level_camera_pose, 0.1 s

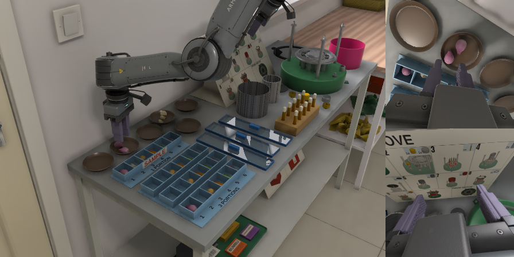R 253 483 1504, -34 87 35, 53 -12 84, 94. L -222 668 1020, -1 100 -2, 36 2 93, 30. Base. Camera 739, 0 53 84, 100 0 0
R563621626466587535553488584094 L444667505499600498536502593030 B500500500

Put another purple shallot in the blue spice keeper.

L445670506497599491537510592030
